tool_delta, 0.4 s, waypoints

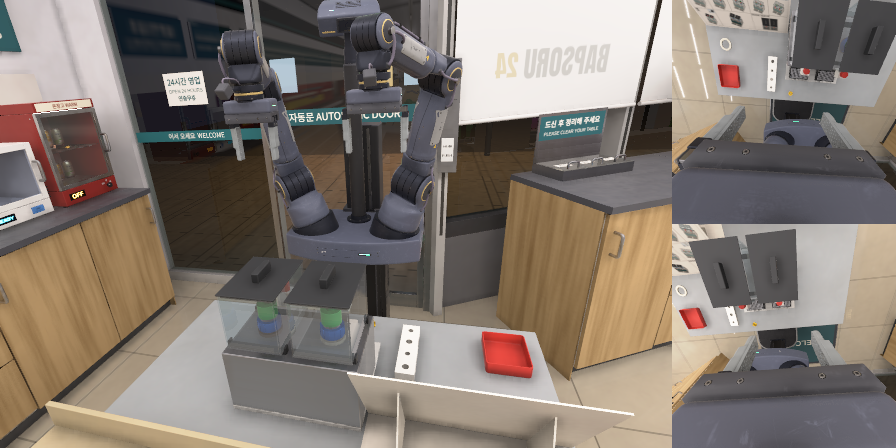R -193 156 858, 0 100 1, -97 0 26, 77. L 77 150 821, 0 100 0, -96 0 26, 110. Base. Camera 1460, -3 37 93, 100 7 0

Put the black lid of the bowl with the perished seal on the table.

R580485636500501500463 B500500500
